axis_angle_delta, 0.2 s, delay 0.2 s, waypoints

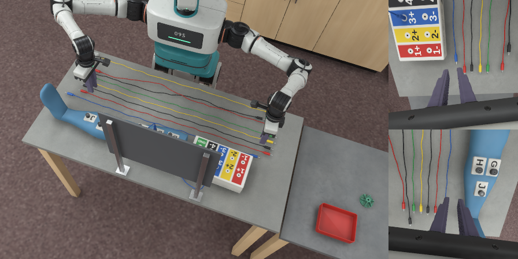R 429 -305 184, 2 -3 -100, 99 -10 3, 20. L 448 459 185, 5 2 -100, -100 -1 -5, 19. Base. Camera 1198 262 1449, -48 -6 -87, -26 96 8

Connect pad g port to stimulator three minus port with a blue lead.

right position: -2.8 -11.1 -9.5; rotation: -0.99 0.12 0.06 25.0
left position: -1.0 -0.9 -9.9; rotation: 0.99 0.05 -0.09 24.7
base: 0.0 0.0 0.0
